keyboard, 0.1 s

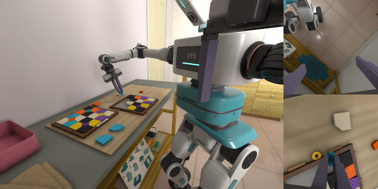R -171 302 903, 28 94 21, 76 -35 54, 13. L 154 99 184, 0 100 0, 39 0 -92, 128. Base. Camera 1180, -1 34 94, 100 4 0

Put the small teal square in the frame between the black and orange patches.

R> d18 f4 s4 e5 l1 x4
